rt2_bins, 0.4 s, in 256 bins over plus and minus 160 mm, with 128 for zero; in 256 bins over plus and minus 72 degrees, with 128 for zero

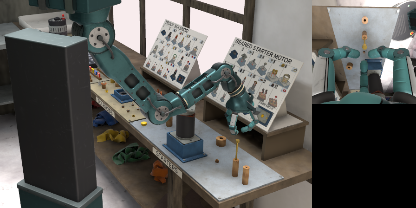R 486 -317 183, 0 0 -100, -50 87 0, 22, tips 0 -19 137, 17 10 137, -17 10 137. Base. Camera -958 -814 951, 79 46 -40, 50 -86 0

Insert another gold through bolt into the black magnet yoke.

0 125 125 112 128 128 127 217 128 128 128 128 128 128 128 128 128 128 128 128
